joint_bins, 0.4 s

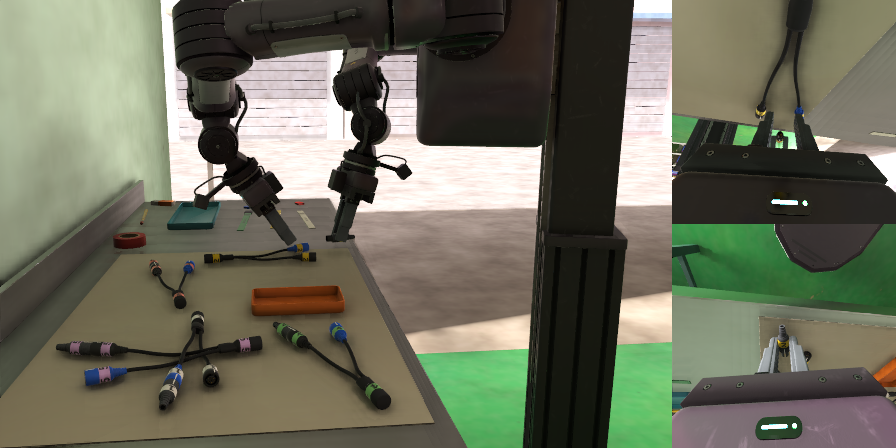R joints 93 44 -121 142 -60 -36 -31, 292 -113 860, 25 15 -96, -51 86 1, 15. L joints 84 10 -104 79 -67 30 11, 382 -63 865, -48 -29 -83, 51 -86 1, 29. Torso joints 728. Base. Camera 39 1026 1136, 22 -95 -22, -97 -22 0

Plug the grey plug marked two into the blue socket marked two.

133 164 123 121 154 151 58 0 115 132 143 135 138 108 166 67 128 128 128 128
